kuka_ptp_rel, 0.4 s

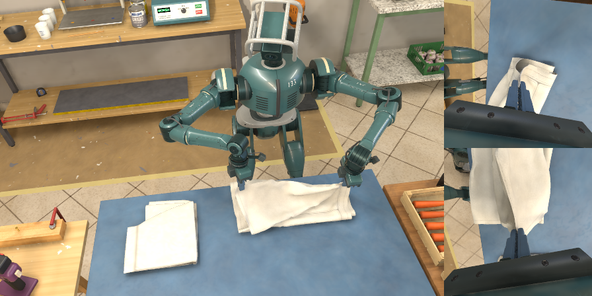R joints 91 48 -81 105 -92 96 131, 471 -203 152, 11 1 -99, 96 27 11, 2. L joints 104 35 -107 80 -68 93 131, 491 199 128, -24 0 -97, 97 -3 -24, 3. Torso joints 327. Base. Camera 1363 -295 1289, -70 2 -72, 10 99 -6

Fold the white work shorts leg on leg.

R: PTP_REL {A1 4.15, A2 -3.37, A3 1.97, A4 -6.91, A5 0.22, A6 2.93, A7 -0.68}
R: GRIP(0.7)
L: PTP_REL {A1 1.97, A2 -0.82, A3 1.11, A4 -2.87, A5 -3.31, A6 -2.11, A7 -1.65}
L: GRIP(4.4)
